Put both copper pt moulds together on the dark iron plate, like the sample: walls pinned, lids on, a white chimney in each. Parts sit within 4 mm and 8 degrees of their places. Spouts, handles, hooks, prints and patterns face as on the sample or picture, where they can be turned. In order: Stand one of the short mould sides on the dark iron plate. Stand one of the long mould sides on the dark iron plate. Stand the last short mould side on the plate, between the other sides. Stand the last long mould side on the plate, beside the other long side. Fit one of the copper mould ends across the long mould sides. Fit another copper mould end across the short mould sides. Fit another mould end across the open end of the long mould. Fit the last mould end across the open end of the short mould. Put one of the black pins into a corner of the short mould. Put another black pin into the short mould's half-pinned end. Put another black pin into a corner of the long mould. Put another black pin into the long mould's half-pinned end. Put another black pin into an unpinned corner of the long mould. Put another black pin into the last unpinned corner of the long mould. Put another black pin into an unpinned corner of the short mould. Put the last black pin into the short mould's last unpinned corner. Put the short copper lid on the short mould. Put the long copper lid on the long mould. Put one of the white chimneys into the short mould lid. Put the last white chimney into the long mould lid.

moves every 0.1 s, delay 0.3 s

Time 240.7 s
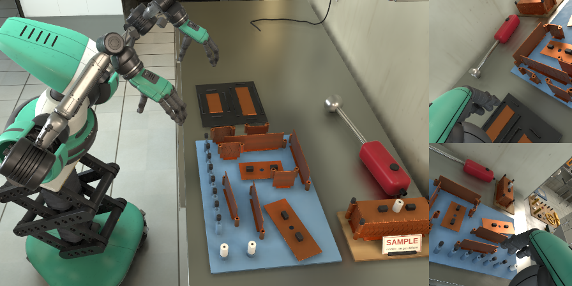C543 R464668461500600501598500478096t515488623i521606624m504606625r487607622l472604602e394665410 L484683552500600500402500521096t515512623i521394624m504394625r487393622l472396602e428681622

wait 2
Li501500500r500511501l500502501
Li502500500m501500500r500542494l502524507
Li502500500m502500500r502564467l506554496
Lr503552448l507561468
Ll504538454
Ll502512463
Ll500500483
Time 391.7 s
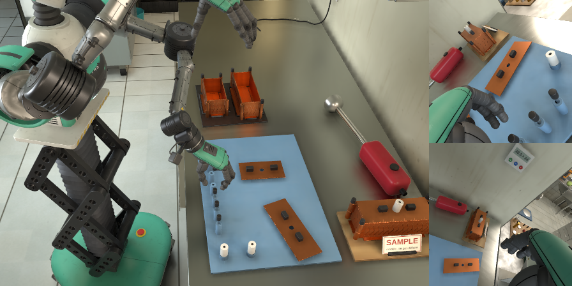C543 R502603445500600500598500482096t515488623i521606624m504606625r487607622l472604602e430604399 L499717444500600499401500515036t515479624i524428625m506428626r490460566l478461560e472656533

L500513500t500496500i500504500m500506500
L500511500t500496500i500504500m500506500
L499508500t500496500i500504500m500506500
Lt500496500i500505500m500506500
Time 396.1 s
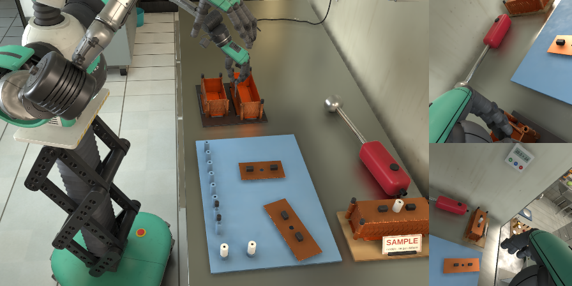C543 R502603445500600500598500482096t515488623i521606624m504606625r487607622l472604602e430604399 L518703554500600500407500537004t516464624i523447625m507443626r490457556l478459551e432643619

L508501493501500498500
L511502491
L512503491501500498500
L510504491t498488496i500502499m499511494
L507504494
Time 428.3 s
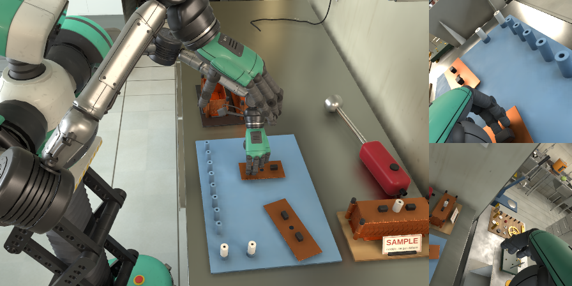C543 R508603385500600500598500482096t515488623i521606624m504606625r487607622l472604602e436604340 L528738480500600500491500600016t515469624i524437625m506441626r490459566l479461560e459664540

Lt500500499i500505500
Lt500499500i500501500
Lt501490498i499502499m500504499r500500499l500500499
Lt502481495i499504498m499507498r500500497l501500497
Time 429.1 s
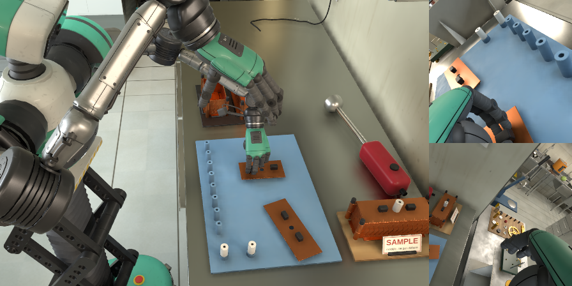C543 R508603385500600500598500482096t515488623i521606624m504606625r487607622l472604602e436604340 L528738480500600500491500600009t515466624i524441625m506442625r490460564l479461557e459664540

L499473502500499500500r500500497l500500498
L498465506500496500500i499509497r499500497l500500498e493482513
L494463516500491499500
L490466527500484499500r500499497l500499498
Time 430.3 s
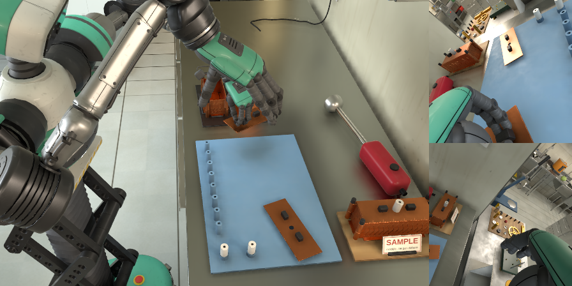C543 R508603385500600500598500482096t515488623i521606624m504606625r487607622l472604602e435604339 L517711515504600501431502572009t515466624i524442625m507442625r490458556l478459551e425640564

L480497558502467499500
L480497557502468499500
L482499554502470499500
L484501548502472499500
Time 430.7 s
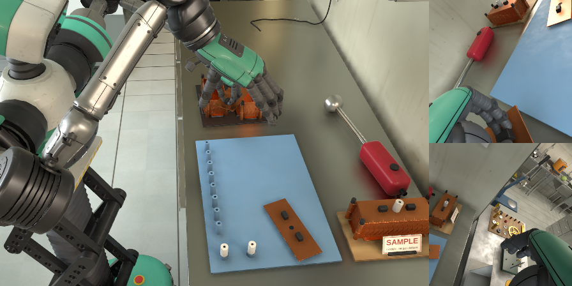C543 R508603385500600500598500482096t515488623i521606624m504606625r487607622l472604602e435604339 L508710540505600506405503532009t515466624i524442625m507442625r490458556l478458551e408630565

L488504538502478500500
L491508526501485500500
L496511513501492500500
L499511504
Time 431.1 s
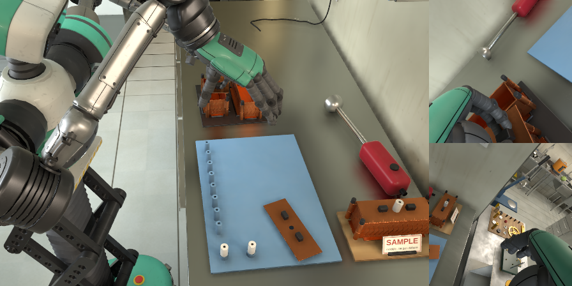C543 R508603385500600500598500482096t515488623i521606624m504606625r487607622l472604602e435604339 L502710560504599509400504494009t515466624i524442625m507442625r490458556l478458551e400626564

L500507500
hold
hold
hold
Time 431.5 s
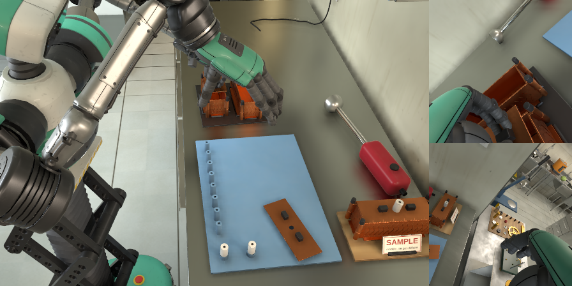C543 R508603385500600500598500482096t515488623i521606624m504606625r487607622l472604602e435604339 L501715564503599510401504487009t515466624i524442625m507442625r490458556l478458551e401627564

Li498508497m498511495r500499499
hold
L500501500500499501500
L501504500500499502500
L501507500501499502500
L501508500501499502500
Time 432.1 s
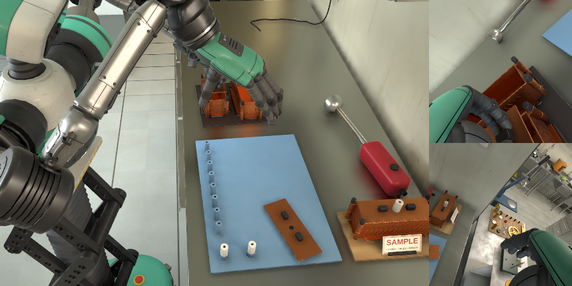C543 R508603385500600500598500482096t515488623i521606624m504606625r487607622l472604602e435604339 L501715564503599510401504487009t515466624i524442625m506442625r490457556l478458551e401627564

L501508499
L500508500500500500500
L500508500
L500507500
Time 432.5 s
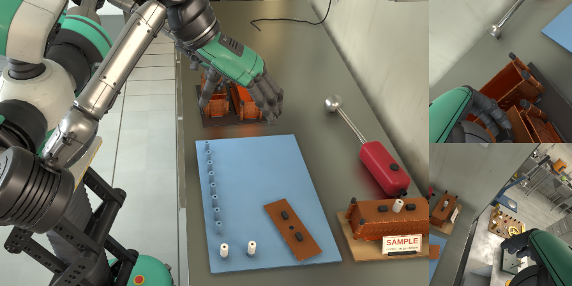C543 R508603385500600500598500482096t515488623i521606624m504606625r487607622l472604602e435604339 L501718564500599511401501485009t515466624i524442625m505442625r490457556l478458551e404629565

L500506499
L500504500
L500502500
hold
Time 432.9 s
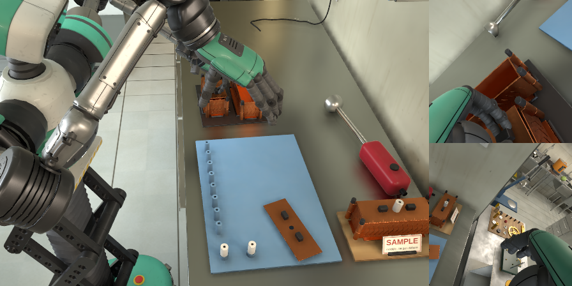C543 R508603385500600500598500482096t515488623i521606624m504606625r487607622l472604602e435604339 L501722564500599510401502485009t515466624i524442625m505442625r490457556l478458551e405630565

L499501500
hold
L500500500
L500496500
L500490500e493501500
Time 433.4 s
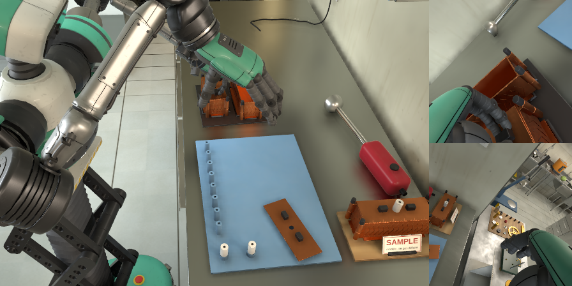C543 R508603385500600500598500482096t515488623i521606624m504606625r487607622l472604602e435604339 L501722564500599511401502485009t515466624i524442625m505442625r490457556l478458551e405630565

L500487500e494498499
L500486499e495496499
L499489499
L500487500
L500493500t501481493m500511494
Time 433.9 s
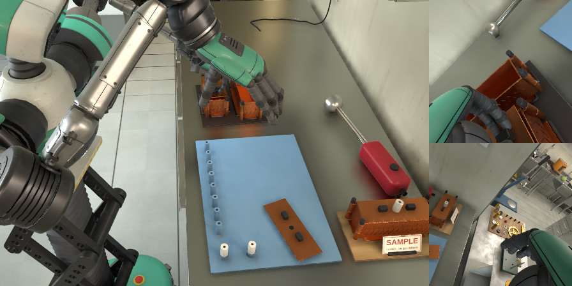C543 R508603385500600500598500482096t515488623i521606624m504606625r487607622l472604602e436604339 L501719564500599510401502485009t515466624i524442625m505442625r490457556l478458551e403629565

hold
hold
hold
L500501500500502500500
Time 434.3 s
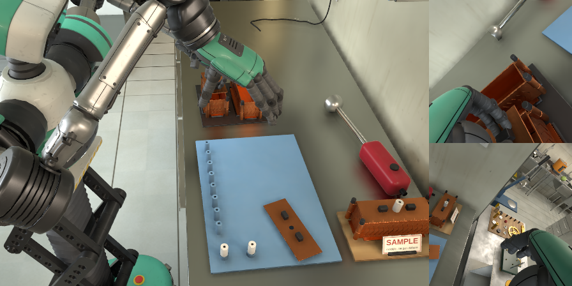C543 R508603385500600500598500482096t515488623i521606624m504606625r487607622l472604602e435604339 L501715564500599510401502485009t515466624i524442625m506442625r490457556l478458551e402628565

L500503500500503500500
L500506500500503500500
L499508500
L499508500501501500500
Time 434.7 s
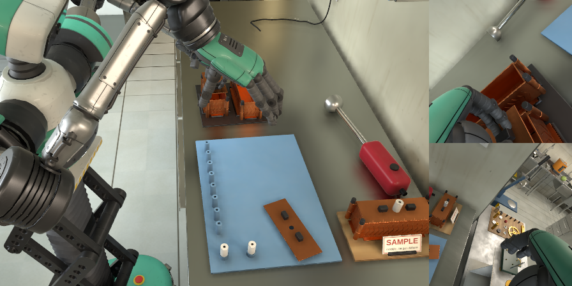C543 R508603385500600500598500482096t515488623i521606624m504606625r487607622l472604602e435604339 L501716564500599510401502487009t515466624i524442625m506442625r490457556l478458551e403628565

L500507500
L500507500
L500507500
L500506500
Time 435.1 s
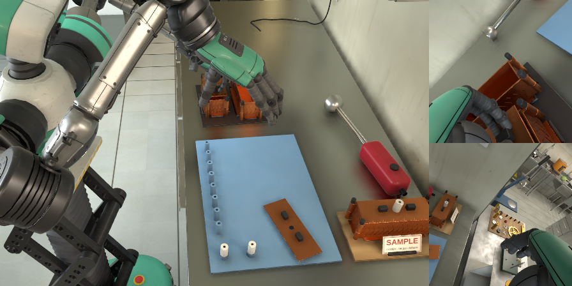C543 R508603385500600500598500482096t515488623i521606624m504606625r487607622l472604602e435604339 L501720564501599511401502489009t515466624i524442625m506442625r490457556l478458551e404629565

L500504500
L500502500500500500500
hold
hold
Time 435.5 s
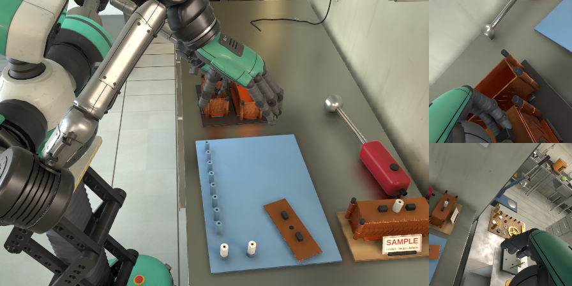C543 R508603385500600500598500482096t515488623i521606624m504606625r487607622l472604602e435604339 L501722564501599511401502489009t515466624i524442625m506442625r490457556l478458551e405630565

Lt500486496i499506498m500508496
Lt500495499i500502500m500503499
Lt500501500i500499500m500499500
Lt500501500i500499500m500499500
L500499500t500502500i500498500m500498500
L500497500t500502500i500497500m500498500
L500492500t500505500i500494500m500494500r500501501l500501501
L500487500t500510500i500489500m500489500r500501502
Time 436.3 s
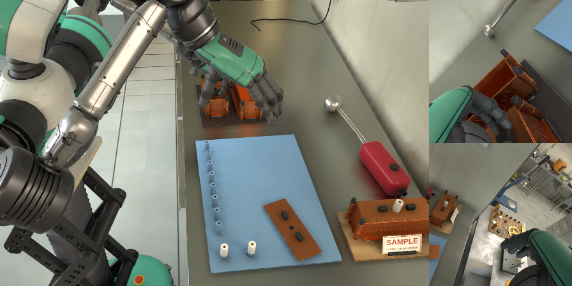C543 R508603385500600500598500482096t515488623i521606624m504606625r487607622l472604602e435604339 L501723564501599511401502489013t515468625i524440625m506441625r490457556l478458551e405630565

L500481498t500510500i500489500m500488500r500500505l501502505
L502477494r500501504l501501504
L507480483499499500500r500501507
L512487469499498500500l501502503
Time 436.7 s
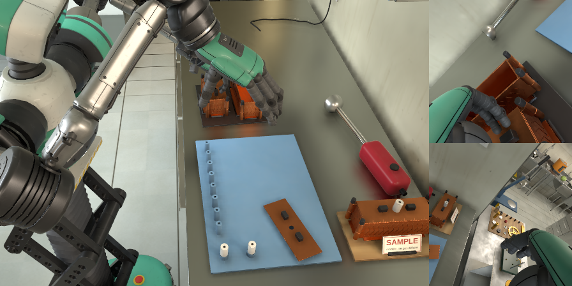C543 R508603385500600500598500482096t515488623i521606624m504606625r487607622l472604602e435604339 L501719564501599511401502489028t515475625i524432625m506432625r490458557l478459552e403628565

L518494454499497500500r500501505
L522498445499496500500r500500502l500501502
L524501440499496500500r500500501l500500501
L524504439499496500500l500499501
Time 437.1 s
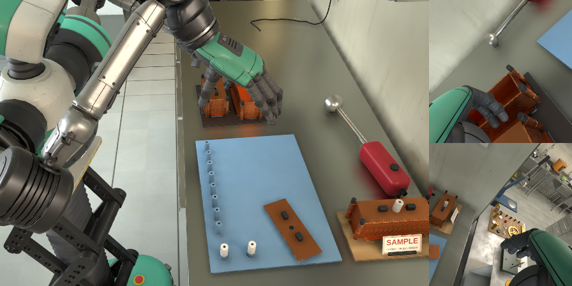C543 R508603385500600500598500482096t515488623i521606624m504606625r487607622l472604602e435604339 L504712554500600510401502487038t515480625i524427625m506426625r490460564l479461557e406630565

L524506439498496500500
L524507440498496500500l500499501
L524508440499496500500
L523509440499496499500
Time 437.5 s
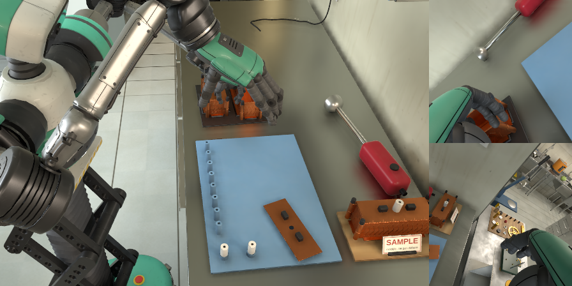C543 R508603385500600500598500482096t515488623i521606624m504606625r487607622l472604602e435604339 L514713529500600508402501481039t515480625i524427625m506426625r490460566l479462558e424639564

L523509440499497499500e551523472
L523509440499497500500
L524508440499496500500
L523510440498496500500
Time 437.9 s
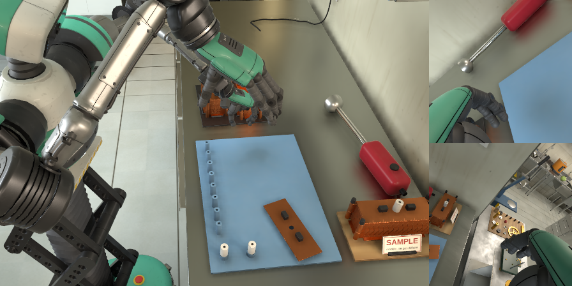C543 R508603385500600500598500482096t515488623i521606624m504606625r487607622l472604602e435604339 L524716504500600506403501475039t515480625i524427625m506426625r490460566l479461559e445651555

L523510440498496499500
L523510440498496499500e535515448
L523510439498496499500e531512445
L523510440499497499500e526511441
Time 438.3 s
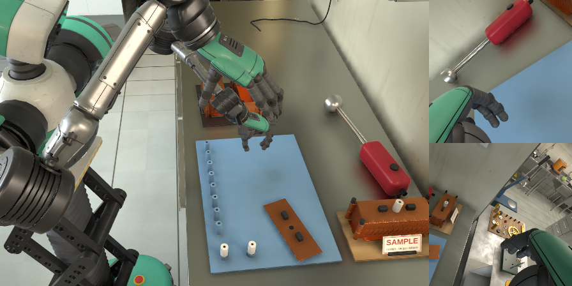C543 R508603385500600500598500482096t515488623i521606624m504606625r487607622l472604602e436604340 L534720479499600503405500470039t515480625i524427625m506426625r490460566l479461559e464660537

L522512442499497499500e520511439
L521512445498497499500e515508439
L518512453498497499500
L514511463499498499500
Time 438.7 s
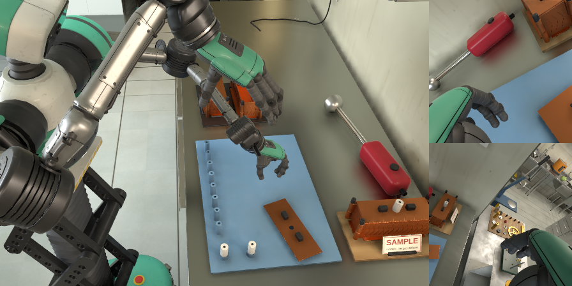C543 R508603385500600500598500482096t515488623i521606624m504606625r487607622l472604602e435604339 L544725453499600501406499465039t515480625i524427625m506426625r490460566l479461559e475664512

L509509478
L504508490
L502505498
hold
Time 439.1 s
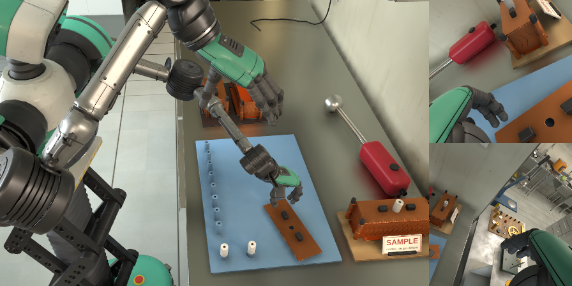C543 R508603384500600500598500482096t515488623i521606624m504606625r487607622l472604602e435604339 L550730435499600500408499461039t515480625i524427625m506426625r490460566l479461559e477666492

hold
L500500500500499500500
hold
hold
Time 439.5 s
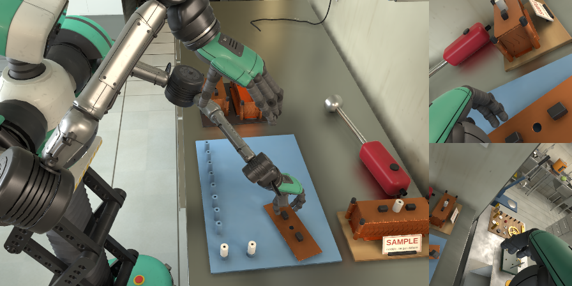C543 R508603385500600500598500482096t515488623i521606624m504606625r487607622l472604602e435604339 L551732433499600499408499461039t515480625i524427625m506426625r490460566l479461559e477667491

L500504500t500496500i500502500m500503500
L500508500499500499500t500494500i500505500m500505500
L499512500t500494500m500505500
L499513501t500495500i500505500m500505500
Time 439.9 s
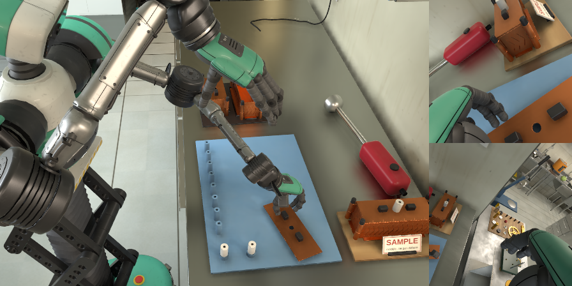C543 R508603385500600500598500482096t515488623i521606624m504606625r487607622l472604602e435604339 L551732433499600500408499460039t515480625i524427625m506426625r490460566l479461559e477667490

L500512500500501500500t500495500i500505500m500505500
L500508500t500495500i500505500m500505500
L500504500t500495500i500505500m500505500
Lt500495500i500505500m500505500
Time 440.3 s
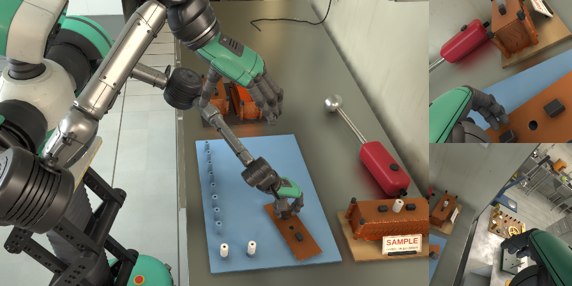C543 R508603385500600500598500482096t515488623i521606624m504606625r487607622l472604602e435604339 L551737433500600499408499460026t515473625i524432625m506433625r490460566l479461559e476670490

Lt500495500i500505500m500505500
Lt500494500i500505500m500503500
Lt500494500i499500500m500500499
Lt500494498i499503499m500503499
